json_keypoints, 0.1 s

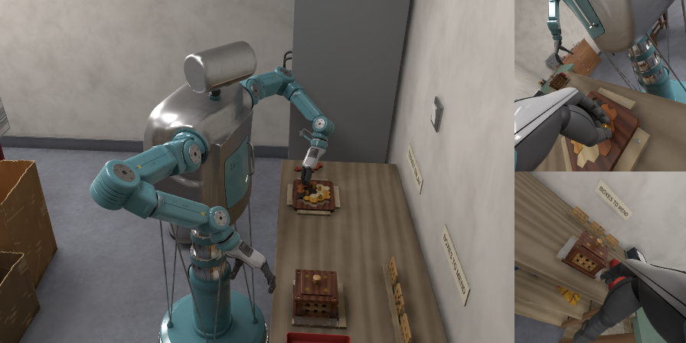R 326 -372 104, 0 0 -100, 100 0 0, 96, tips 15 -12 123, 21 106 124, 4 106 125. L 302 286 33, -1 -5 -100, 3 100 -5, 6, tips 15 -36 125, 24 -57 126, 6 -57 126. Base. Camera 719 -1371 1136, -30 79 -53, 93 36 0
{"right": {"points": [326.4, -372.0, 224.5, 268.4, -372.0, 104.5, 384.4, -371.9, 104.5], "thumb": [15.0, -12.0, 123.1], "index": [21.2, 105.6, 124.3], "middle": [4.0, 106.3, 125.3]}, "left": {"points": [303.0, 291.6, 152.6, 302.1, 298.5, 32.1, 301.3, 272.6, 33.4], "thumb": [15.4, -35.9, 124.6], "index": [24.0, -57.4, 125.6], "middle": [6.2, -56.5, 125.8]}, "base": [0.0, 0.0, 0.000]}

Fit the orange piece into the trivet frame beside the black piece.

{"right": {"points": [326.3, -372.0, 224.5, 268.3, -372.1, 104.5, 384.3, -371.9, 104.5]}, "left": {"points": [303.0, 291.4, 150.4, 302.1, 295.5, 30.1, 301.5, 275.5, 31.1], "thumb": [15.3, -39.8, 123.6], "index": [23.6, -55.8, 125.1], "middle": [6.1, -54.7, 124.9]}, "base": [0.0, 0.2, 0.000]}
